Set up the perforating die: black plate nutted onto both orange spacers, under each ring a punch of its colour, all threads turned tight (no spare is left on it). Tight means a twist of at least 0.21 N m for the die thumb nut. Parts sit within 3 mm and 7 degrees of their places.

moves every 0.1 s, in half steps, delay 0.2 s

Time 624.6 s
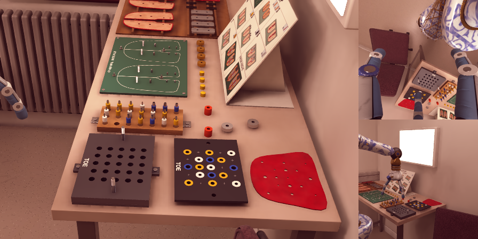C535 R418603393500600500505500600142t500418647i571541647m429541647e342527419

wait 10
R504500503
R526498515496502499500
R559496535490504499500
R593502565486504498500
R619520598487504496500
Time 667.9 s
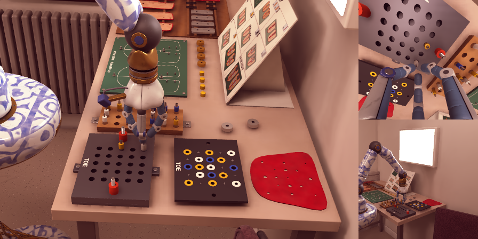C535 R484653458501600500505500600015t500485646i513507646m486508647e425535466

R514502595
R510514581
R507526556
R503538524
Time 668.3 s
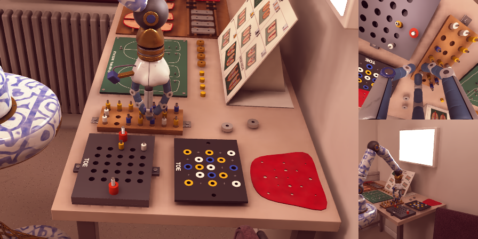C535 R487651477500600500505500600016t500485646i514508647m486508647e425535473

R501540504e526516511
R500532498
R500520500500500500500
R500512500
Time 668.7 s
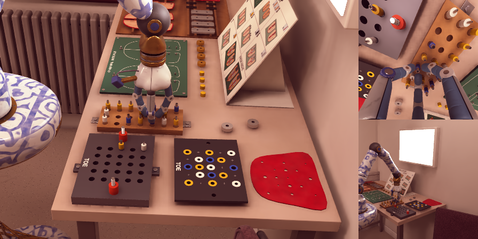C535 R488659482500600500505500600016t500485646i514508647m486508647e430538476

R500506500
hold
R500500500
hold
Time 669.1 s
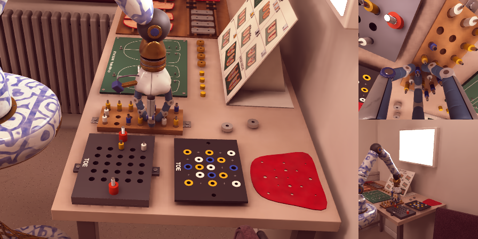C535 R488662483500600500505500600016t500485646i514508647m486508647e432539477

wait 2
R499502496t500504501i495497500m505497500
hold
R499502496t500505500i495497499
Rt500502499i498499499m502499499
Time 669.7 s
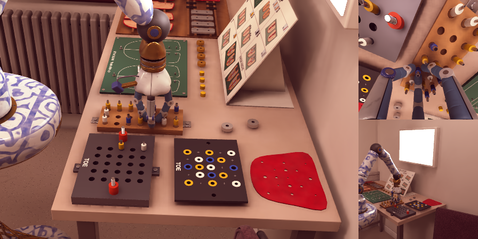C535 R488662482500600500505500600012t500486647i513507647m488507647e432539477

R500498500t500504498i494497497m506497497
R500490500t500507496i490494494m510494494
R500462500t500509496i487493493m512493493
R497436494t500509495i488493493
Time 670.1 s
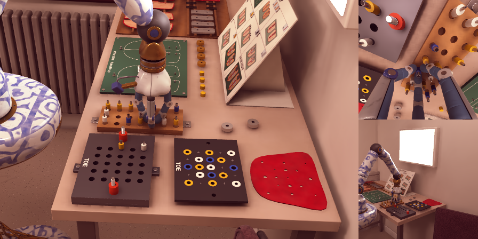C535 R488662482500600500505500600009t500488647i511506647m489506647e432539476

R484440472500504500500
R471458445500510500500
R462476424500512500500t500508496
R457488415500512502500
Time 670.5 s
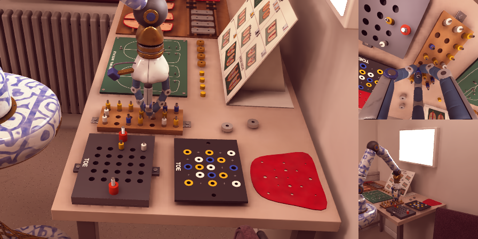C535 R485651478501600500507500600007t500489646i510506647m490506647e425535475

R454498409500512502500
R454504409500512500500
R460510423498512500500
R468516440498510502500
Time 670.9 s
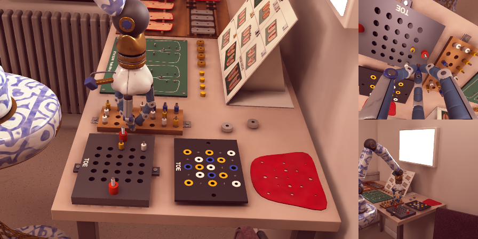C535 R476649459500600501516499599007t500489646i510506647m490506647e417531469

R483526466
R494530489498502500500
R500526500
R500518502
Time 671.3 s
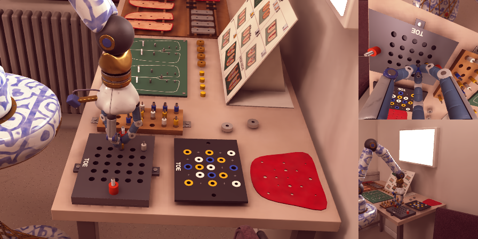C535 R470653449500600500522500598007t500489646i510506647m490506647e416531466

R500510500
R500506500
hold
R500502500
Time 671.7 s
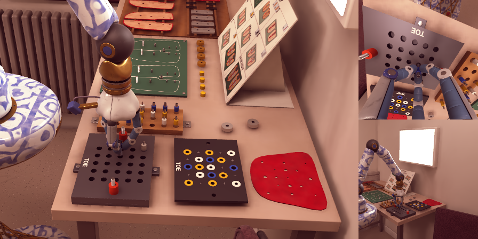C535 R470657449500600500522500598007t500489646i510506647m490506647e419533465

hold
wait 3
R500502500
R500506502
R500508502
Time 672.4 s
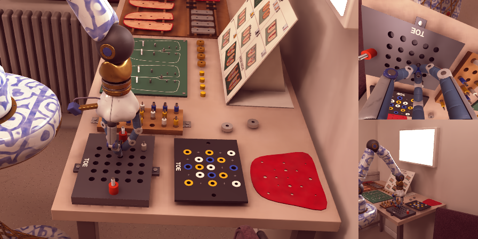C535 R470657449500600500522500598007t500489646i510506647m490506647e419533465

R500510500
R500510498
R500510498
R500512500
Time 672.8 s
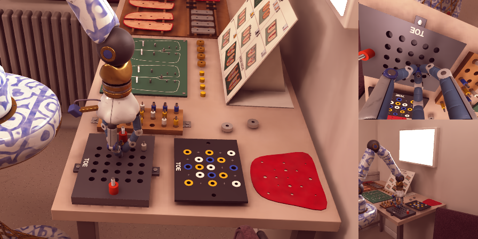C535 R470659449500600500522500598007t500489646i510506647m490506647e421533465

R500510500
hold
hold
hold
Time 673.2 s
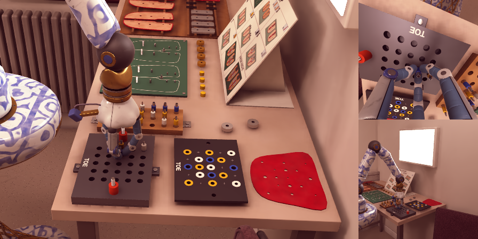C535 R471661449500600500522500598007t500489646i510506647m490506647e423534464

Rt500504498i494497497m506497497
Rt500501500i499500500m501500500
Rt500499500i501500500m499500500
Rt500498500i501501500m499501500
Rt500498499i502501499m498501499
Rt500497499i502501499m498501499
Rt500498500
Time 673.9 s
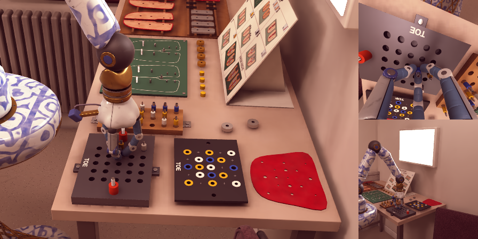C535 R471661449500600500522500598011t500487647i511507647m488506647e423534464

Ri502501500m498501500
R500484500
R500454500
R502442516500502500500
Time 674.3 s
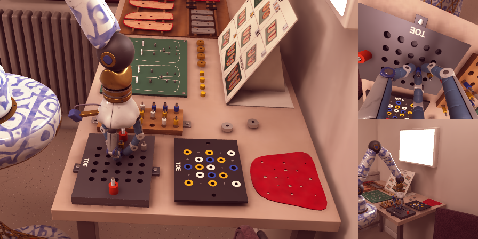C535 R471661449500600500522500598015t500484646i513508646m486507646e423534464

R509450541502504500500
R519468566502506502500
R525482584500506502500
R526492593500506500500
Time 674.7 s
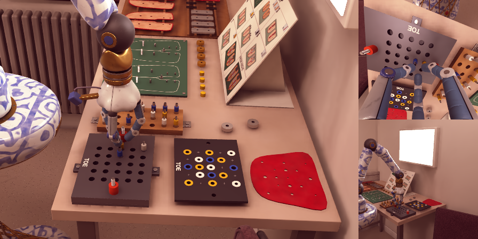C535 R471651453501600500523500597016t500484646i514508646m486508646e415531467

R526500593500506500500
R523510584502506500500t500499500
R519520572502506500500
R514530547
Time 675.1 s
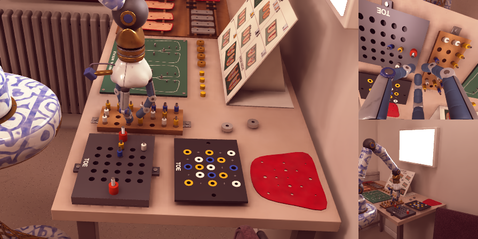C535 R477649472500600499528501596016t500484646i514508646m486508646e417531473

R507542521
R501544504
R500536500
R500522498
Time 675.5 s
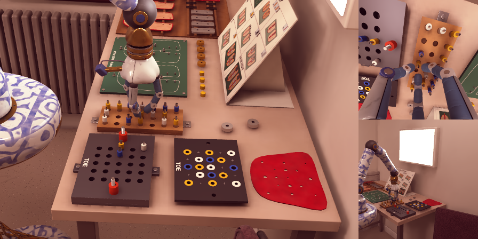C535 R480655482500600500531500595017t500483646i514508646m486508646e423534476

R500512498
R498506500
R500504500
hold
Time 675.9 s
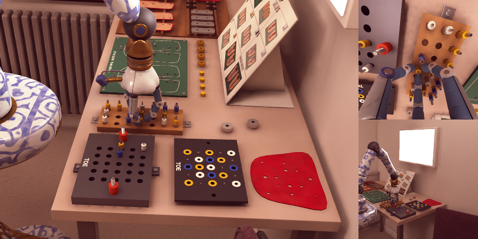C535 R480661482500600500530500595017t500483646i514508646m486508646e427536476

hold
hold
Rt500502500i498499500m502499500
R500502500t500505500i496498500m504498500
hold
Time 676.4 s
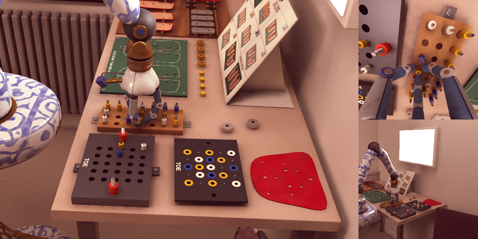C535 R480662482500600500530500595017t500483646i514508646m486508646e428537476

Rt500505500i496497500m504498500
R500496498i498499500m502499500
R500490498t500503499i496497498m504498498
R500462500t500505497i492495495m508495495
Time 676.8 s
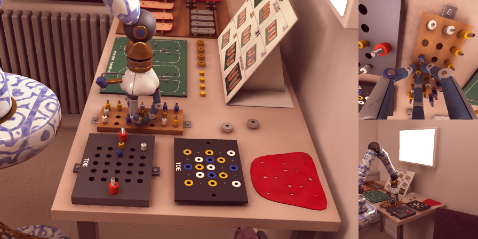C535 R480662482500600500530500595010t500488647i511507647m488507647e428537476

R499436496500502500500t500508495i488493493m512493493
R496440472500512500500i489494493m511494493
R495460444500522500500m510494494
R494478424500528502500
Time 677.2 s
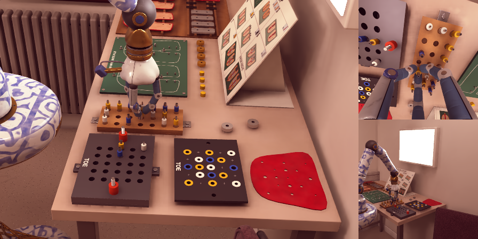C535 R480653481501600500532500595007t500489646i510506646m490506646e422534476

R493488412500532502500i490495494
R492498408500532500500
R490504408498530500500
R492510420498528500500
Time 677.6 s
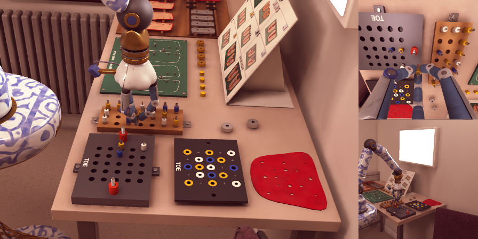C535 R479648464500600501552499586007t500489646i510506646m490505646e418532471

R494518440498526500500
R498526466500516500500e522510497
R498530488e522510501
R500524500
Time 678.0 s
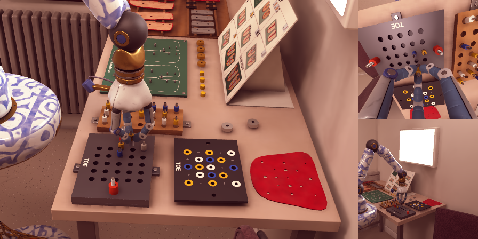C535 R477651449500600500567500574007t500489646i510506646m490505646e419533467

R500518502498500500500
R500512502
R500506500
hold
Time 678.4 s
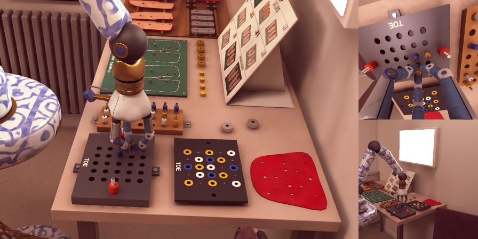C535 R477656449500600500568500573007t500489646i510506646m490505646e423535467

R500500500
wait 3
R500500500
R500502500
R500506500
R500510500
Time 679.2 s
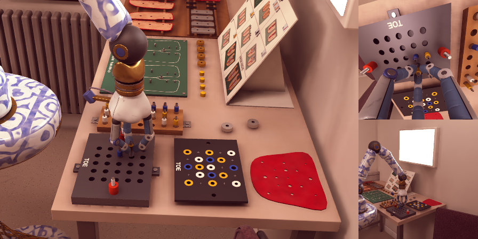C535 R477657449500600500568500573007t500489646i510506646m490505646e424535467

R500510500
R500510500
R500510500
R500512500
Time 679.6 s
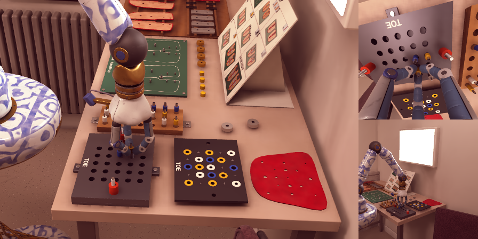C535 R477659449500600500568500573007t500489646i510506646m490505646e425536467

R500508500
R500504500
hold
hold
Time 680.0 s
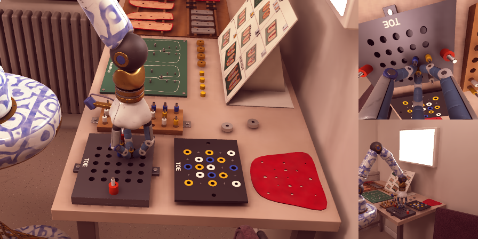C535 R477661449500600500568500573007t500489646i510506646m490505646e427536467

hold
Rt500504498i495497497m505498497
Rt500499500i499500500m501500500
Ri501500500m499500500
Rt500498500i501501500m499500500
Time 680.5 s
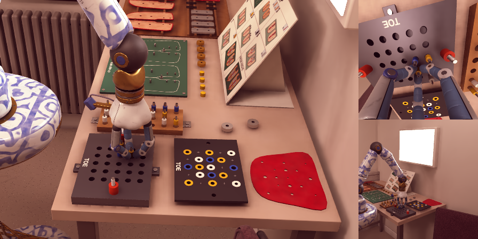C535 R477661449500600500568500573007t500489646i510506646m489506646e427536466

Rt500498500i502501500m498501500
hold
hold
Rt500499500
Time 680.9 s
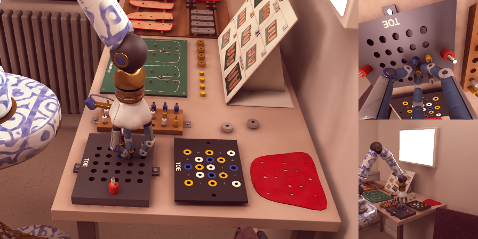C535 R477661449500600500568500573012t500486646i512507646m488506646e427536466

R500484500t500499500
R500454500t500499500i501501500m499501500
R498442514500510500500
R493450541500528500500t500499500
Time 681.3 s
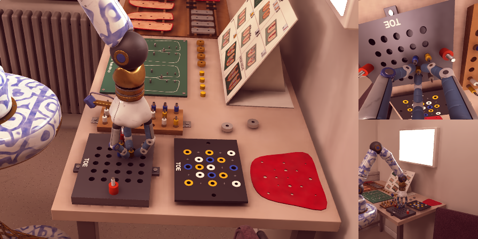C535 R477659449500600500568500573014t500485646i513507646m487507646e426536467

R491468568500542500500
R489482584500548500500
R487492590500550502500
R488500592502550502500
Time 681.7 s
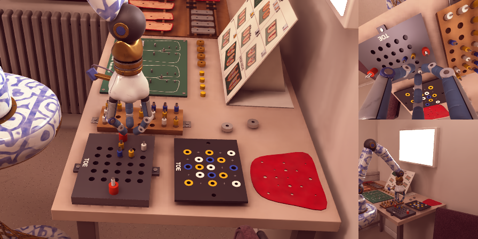C535 R476649459501600500583500556016t500484646i514508647m486508646e417532471

R489510586502548500500
R489520572500544500500
R494532545500532500500
R499542520502516500500
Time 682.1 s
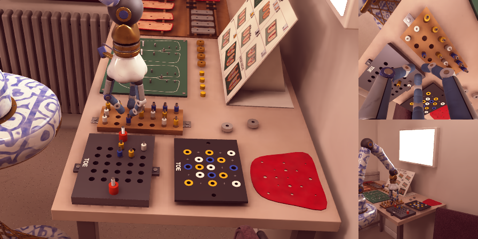C535 R473650478501600499597500523016t500484646i514508647m486508646e414531477

R499542504
R500534498
R500522498
R500514500500500500500
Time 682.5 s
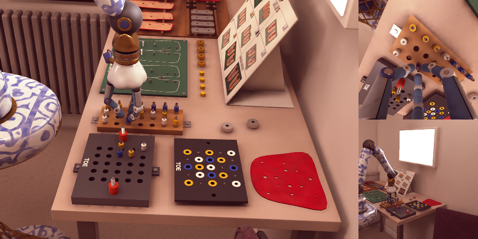C535 R472659482500600500599500513016t500484646i514508647m486508646e420533481

hold
R500502500
hold
hold
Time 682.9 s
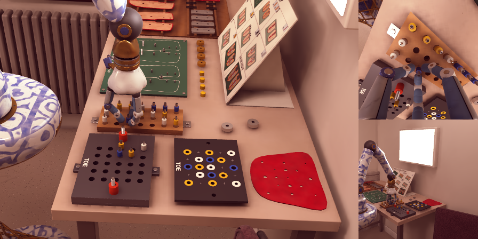C535 R472662482500600500599500513016t500484646i514508647m486508646e422534481

hold
R500500500t500504500i496497500m504498500
R500502502
Rt500504500i496497500m504498500
Rt500504500i495497500m505498500
R500498500t500501499i497499498m503499498
R500492500t500504498i493496496m507496496
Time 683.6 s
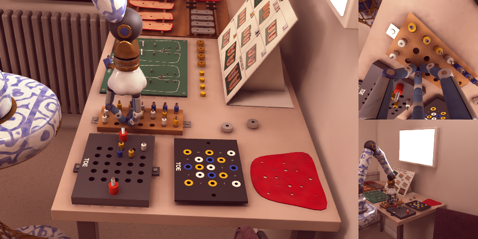C535 R473662483500600500599500513010t500487646i511506647m488506647e423535481

R500464500t500507496i489494493m511494493
R497436494t500508496
R488440473500504500500
R481460448500508500500
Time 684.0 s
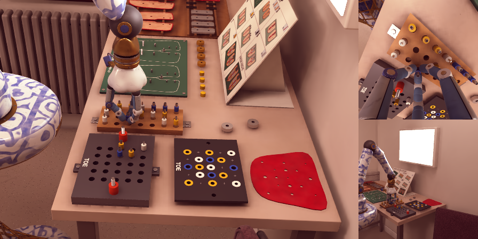C535 R473659483500600500599500513008t500488646i510505646m489506646e420533481

R475478429500510502500
R469488419500510502500m510494494
R469494417500510500500
R469498415498510500500
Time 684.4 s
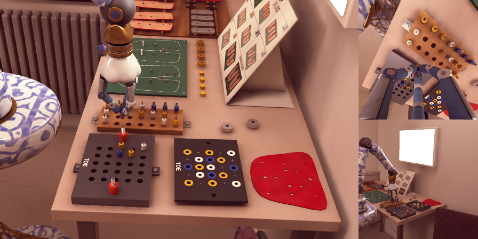C535 R469649473500600500600500508007t500488646i510505646m490506646e410529476

R469502415498510500500
R469506419498508500500
R473510429498508500500
R479516444500508500500
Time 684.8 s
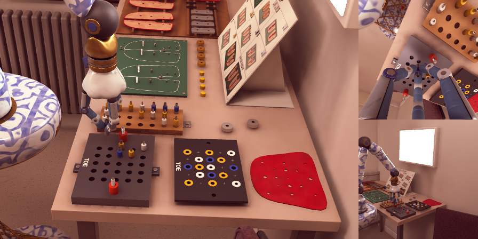C535 R462648455500600501600500501007t500488646i510505646m490506646e406528471

R488526469500506502500
R496530488
R500526498498500500500
R500518500
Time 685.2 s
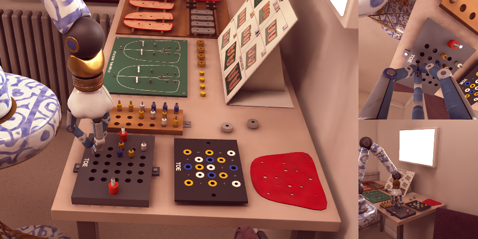C535 R457652443500600501600500495007t500488646i510505646m490506646e409529468

R500510500
R500506500
hold
hold
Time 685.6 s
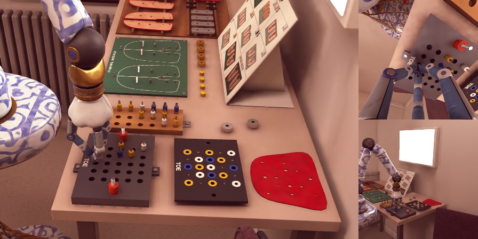C535 R457657443500600500600500495007t500488646i510505646m490506646e413530468

hold
R502502502
R502504504
R502508504
R500510500
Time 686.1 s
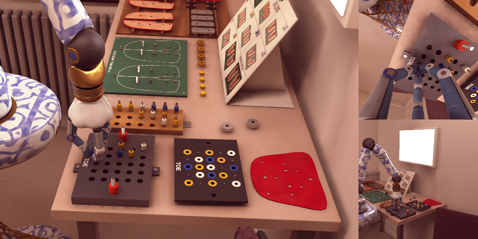C535 R457657443500600500600500495007t500488646i510505646m490506646e413530468

R500512498
R500512500
R500510500
R500510500
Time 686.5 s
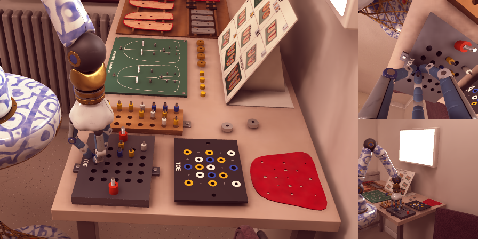C535 R458659443500600500600500495007t500488646i510505646m490505646e415531468

R498508500
hold
hold
hold
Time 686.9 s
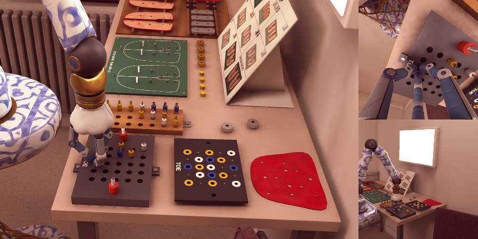C535 R458661443500600500600500495007t500488646i510505646m490505646e417532467

Rt500506497i493495495m507496496
Rt500502499i497498499m502499499
Rt500499500i501500500m499500500
Rt500498500i501501500m499500500
Rt500498500i502501500m499501500
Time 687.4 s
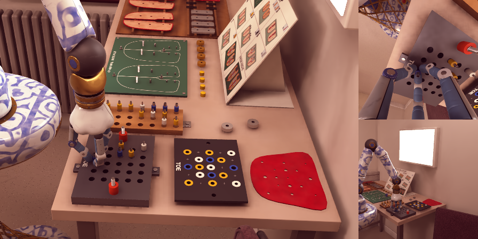C535 R457661443500600500600500495008t500488646i510505646m489506646e417532467

Rt500498500m499501500
hold
hold
R500494500
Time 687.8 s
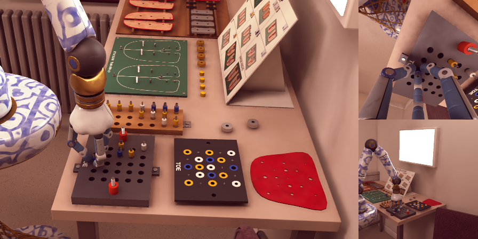C535 R457661443500600500600500495012t500486646i512507646m488507646e417532467

R500470500t500501500
R501446506i501501500
R500444534500506500500t500499500
R500456564500510500500t500499500i502501500m499501500
